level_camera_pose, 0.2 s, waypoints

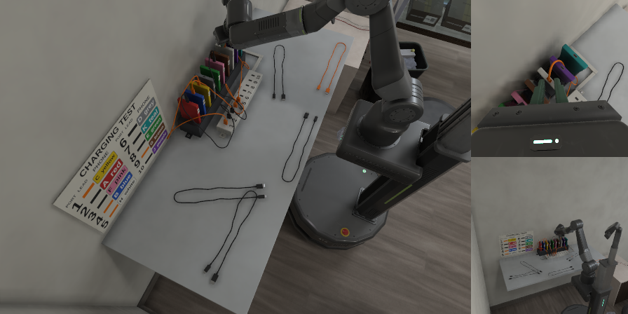R -36 790 891, -22 87 45, 89 0 45, 18. Base. Camera 991, 0 89 46, 100 0 0
R491697473478587545589500545018 B500500500

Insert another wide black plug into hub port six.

R493689469478587544589500545018
